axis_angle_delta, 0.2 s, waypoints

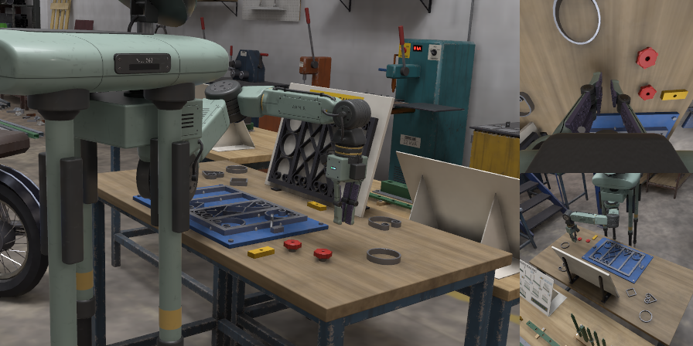R 572 -234 926, -1 1 -100, -96 26 2, 14. Base. Camera -737 -1017 1359, 76 61 -22, 63 -78 4

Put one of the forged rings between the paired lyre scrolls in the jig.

position: 1.1 -5.8 -0.4; rotation: -0.85 -0.52 -0.04 0.5
